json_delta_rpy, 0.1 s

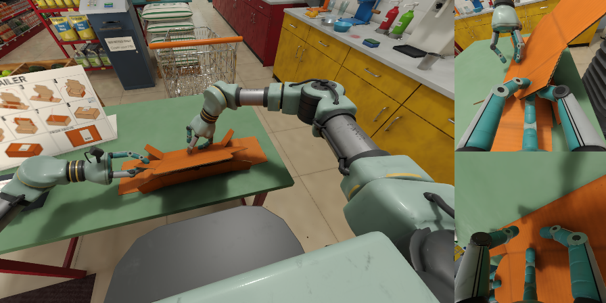R 562 1 45, 5 46 -89, -89 -38 -24, 42, tips 0 -30 147, 23 13 144, -26 15 146. L 469 164 96, 15 -91 -37, -91 -28 31, 0, tips 0 6 145, 10 -2 147, -4 -2 145. Base. Camera 98 -18 548, 62 -16 -77, -25 -97 0

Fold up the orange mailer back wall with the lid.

{"right": {"position": {"x": 0.2, "y": 0.1, "z": 9.9}, "grip": 0.49, "index": {"index_x": -1.0, "index_y": -0.9, "index_z": 0.5}}, "left": {"position": {"x": 2.5, "y": 0.5, "z": 2.9}, "rotation": {"roll": -0.1, "pitch": -0.5, "yaw": 0.0}, "grip": 0.25}}
